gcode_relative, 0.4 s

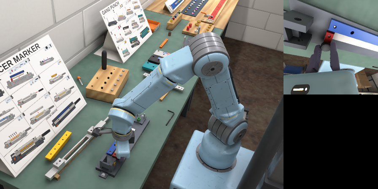R 380 241 900, 0 0 -100, 53 -85 0, 23. Base. Camera 85 862 1717, 28 -73 -62, -90 -42 9

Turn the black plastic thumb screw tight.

G91 G1 X-1.8 Y-0.6 Z0.2 A0.1 B0.1 C-11.4 S0.4
